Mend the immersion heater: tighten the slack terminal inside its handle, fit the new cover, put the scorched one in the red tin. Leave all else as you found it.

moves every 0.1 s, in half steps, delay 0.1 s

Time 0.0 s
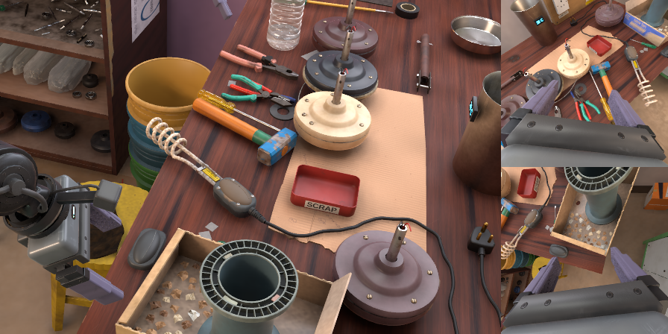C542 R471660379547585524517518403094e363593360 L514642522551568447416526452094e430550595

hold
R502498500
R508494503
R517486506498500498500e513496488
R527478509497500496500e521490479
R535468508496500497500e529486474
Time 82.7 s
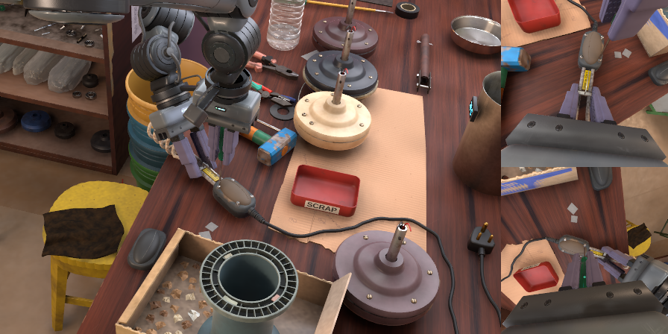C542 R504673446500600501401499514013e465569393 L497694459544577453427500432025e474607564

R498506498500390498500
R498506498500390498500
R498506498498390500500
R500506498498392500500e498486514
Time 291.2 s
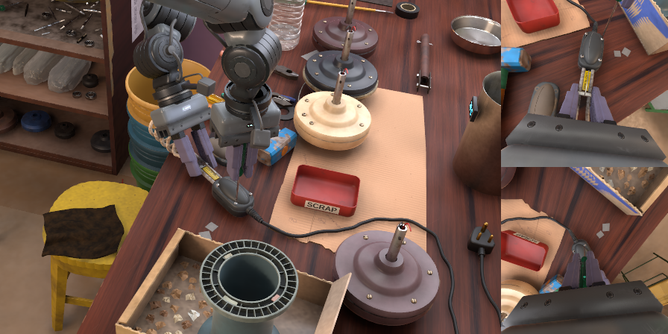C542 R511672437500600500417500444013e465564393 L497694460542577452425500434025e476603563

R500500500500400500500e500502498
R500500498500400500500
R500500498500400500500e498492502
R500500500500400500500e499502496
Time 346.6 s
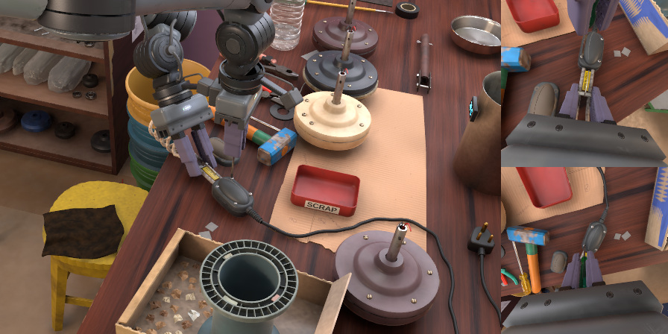C542 R509673452500600500461500408013e466578399 L497694460542577452425499434025e476603563

R500508500500610500500e500506502
R500508500500610500500e500502502
R500508500500608500500e498504500
R500508500500608500500e500506500
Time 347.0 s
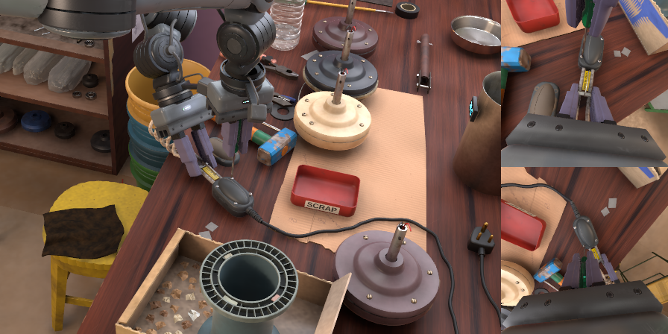C542 R509673452500600500403500475013e466578399 L497694460542577452425499434025e476603563

R500508500500610500500e500504500
R498508498500610498500e501504496
R498508498500608498500e499506494
R500508498500608500500e502502502
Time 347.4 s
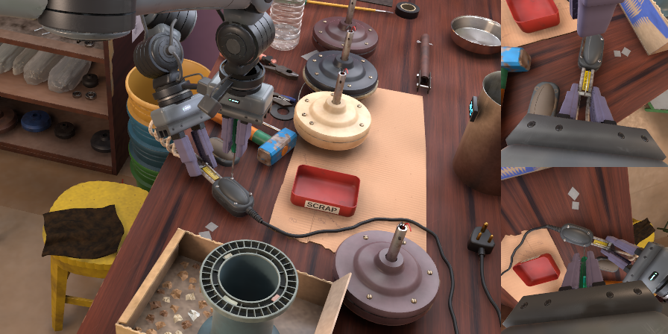C542 R509673452501600500416500554013e466578398 L497694460542577452425500434025e476603563

R500508498500610502500e503504504
R500508498500602500500e502502502
R498508498500564500500
R498508498500524500500
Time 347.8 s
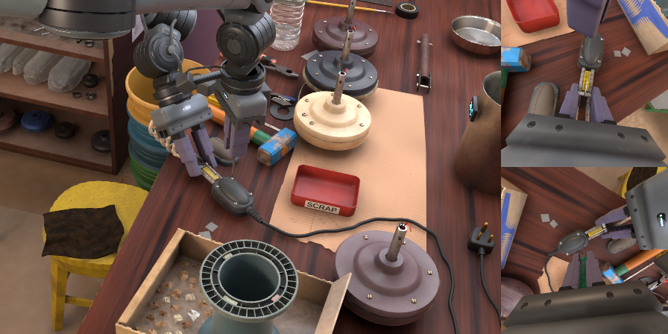C542 R510673452500600500467500594013e466577399 L497694460542577452425500434025e476603563

hold
hold
R498500498
R498496498500494500500
R500494500500456500500
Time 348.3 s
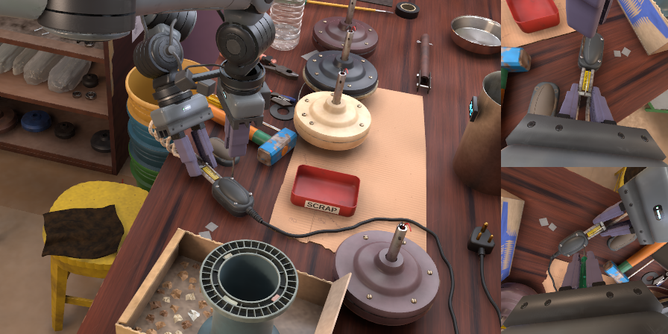C542 R509673452500600500468500595013e466577398 L497694460542577452425500434025e476603563

R502496500500416500500e499468510
R500498502500398500500
R500500500500394500500
R500500500500394500500
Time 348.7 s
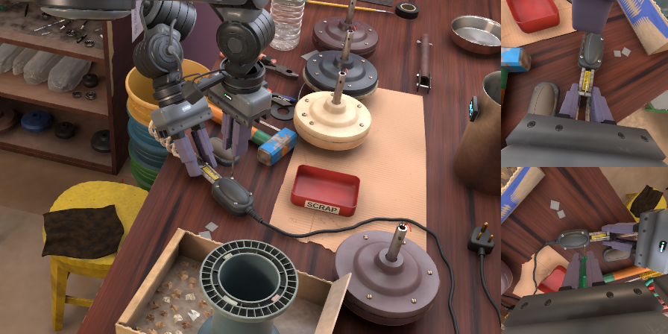C542 R509672452500600500418500557013e466571400 L497694460542577452425500434025e476603563

R500500500500396500500
R500500500500396498500
R500500500500394498500e499492504
R500500500500394500500e500502498
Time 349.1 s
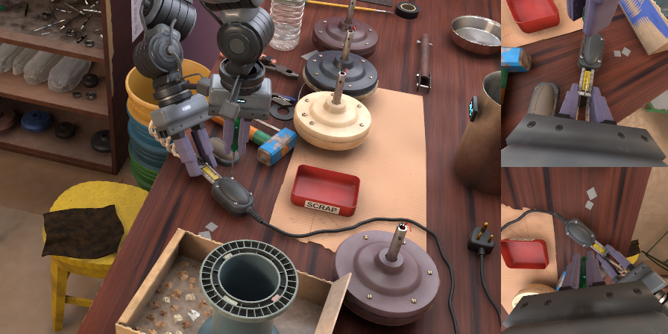C542 R509672452500600500402500480013e465567402 L497694460542577452425500434025e476603563

R500500500500394500500e500500498
R500498500500394500500e500498500
R500500500500394500500e500502502
R500500500500394500500e500504502
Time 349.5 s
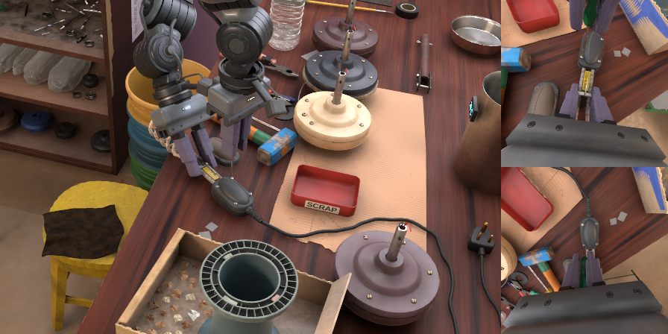C542 R509672452500600500448500415013e465567402 L497694460542577452425500434025e476603563

R500500500500394500500e500500500
R502500498500394500500e500498500
R502500500500394500500e500498500
R500500500500394500500e500500500
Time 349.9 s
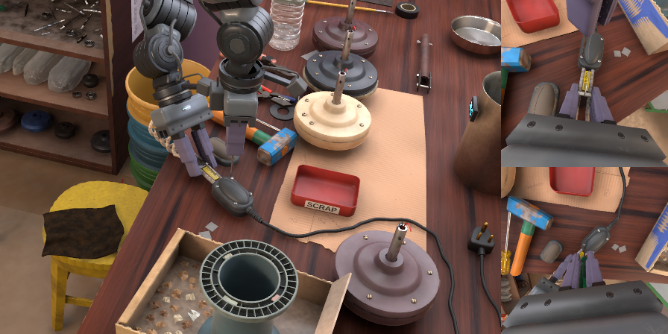C542 R509672452500600500517500401013e465567402 L497694460542577452425500434025e476603563

R500500500500394500500e500500498
R500500498500394500500e500502498
R500500498500394500500e500500500
R502498500500394500500e500498500
